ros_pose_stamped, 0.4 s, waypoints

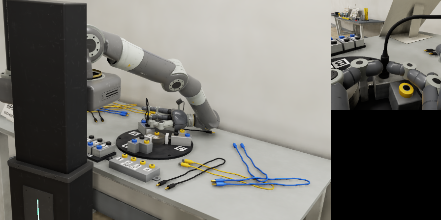R 524 -17 73, -55 84 -2, 84 55 -1, 5, tips 0 -17 159, 30 95 176, 0 11 161, -30 95 176. Base. Camera -954 -729 636, 88 37 -30, 41 -91 6
pose: {position: {x: 0.5244, y: -0.0173, z: 0.0729}, orientation: {x: -0.342, y: -0.627, z: -0.330, w: 0.617}}
gripper: {position: 0.0050}
thumb: {thumb_x: 0.0000, thumb_y: -0.0171, thumb_z: 0.1587}
index: {index_x: 0.0303, index_y: 0.0946, index_z: 0.1764}
middle: {middle_x: 0.0000, middle_y: 0.0112, middle_z: 0.1611}
ring: {ring_x: -0.0303, ring_y: 0.0945, ring_z: 0.1762}
base: {forward: 0.0000, left: 0.0000, turn_left: 0.000}

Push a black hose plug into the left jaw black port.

pose: {position: {x: 0.5246, y: -0.0184, z: 0.0725}, orientation: {x: -0.341, y: -0.629, z: -0.330, w: 0.616}}
gripper: {position: 0.0176}
thumb: {thumb_x: 0.0000, thumb_y: -0.0239, thumb_z: 0.1586}
index: {index_x: 0.0303, index_y: 0.0987, index_z: 0.1744}
middle: {middle_x: 0.0000, middle_y: 0.0196, middle_z: 0.1612}
ring: {ring_x: -0.0303, ring_y: 0.0985, ring_z: 0.1742}
base: {forward: 0.0001, left: 0.0000, turn_left: 0.000}
